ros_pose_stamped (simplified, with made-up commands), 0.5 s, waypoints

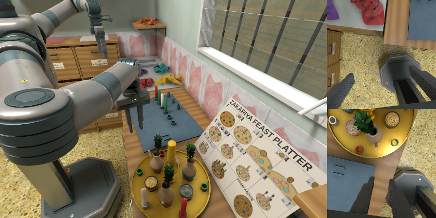R 370 -427 172, -1 -1 -100, -100 8 0, 34. L 416 195 325, 0 0 -100, 0 -100 0, 128. Base. Camera 204 -938 633, 42 70 -57, 86 -51 0
right_pose: {position: {x: 0.3698, y: -0.4271, z: 0.1716}, orientation: {x: 0.678, y: -0.735, z: 0.000, w: 0.004}}
right_gripper: {position: 0.0337}
left_pose: {position: {x: 0.4158, y: 0.1953, z: 0.3253}, orientation: {x: -1.000, y: -0.001, z: 0.001, w: 0.001}}
left_gripper: {position: 0.1280}
base: {forward: 0.0000, left: 0.0000, turn_left: 0.000}

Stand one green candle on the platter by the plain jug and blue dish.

right_pose: {position: {x: 0.5381, y: -0.2923, z: 0.1630}, orientation: {x: 0.678, y: -0.735, z: 0.000, w: 0.000}}
left_pose: {position: {x: 0.4155, y: 0.1957, z: 0.3253}, orientation: {x: -1.000, y: -0.001, z: 0.001, w: 0.000}}
base: {forward: 0.0002, left: 0.0002, turn_left: 0.000}
